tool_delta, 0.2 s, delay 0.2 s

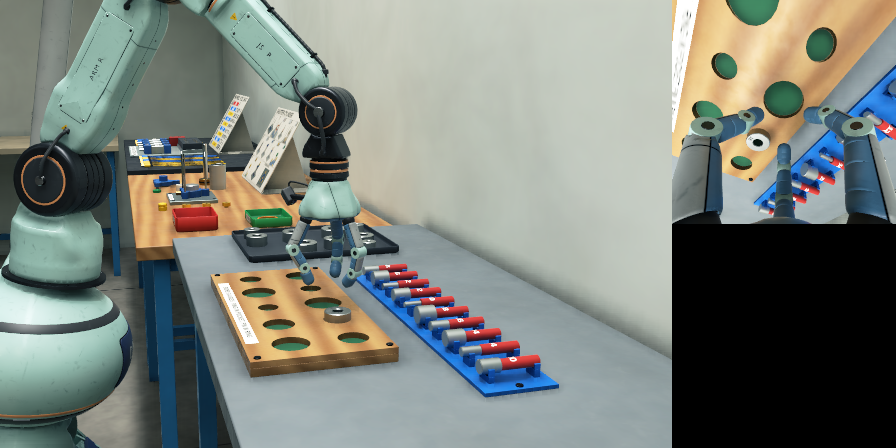R -9 322 1158, 1 100 -2, 95 0 31, 53, tips 0 -34 146, 30 17 146, -30 17 147. Base. Camera 380, 0 20 98, 100 0 0

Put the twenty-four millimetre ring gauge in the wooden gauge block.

R599517494500501496501t500501500i500500500m500500500 B500500500
